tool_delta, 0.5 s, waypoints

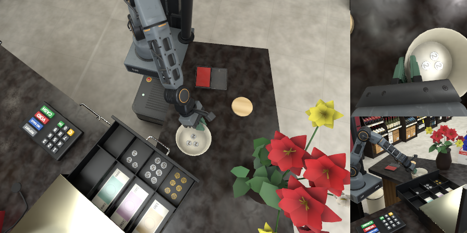R 76 744 199, 48 79 -38, -42 -17 -89, 11. Camera 781, -3 95 31, 100 4 0

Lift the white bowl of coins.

R539527429491498512489
